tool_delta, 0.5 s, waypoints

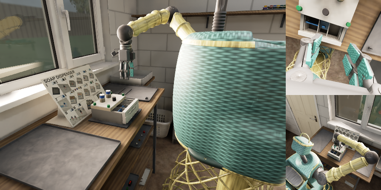R -93 248 937, 1 100 0, 33 0 94, 60. Base. Camera 1397, 0 37 93, 100 1 0

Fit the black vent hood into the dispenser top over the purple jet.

done
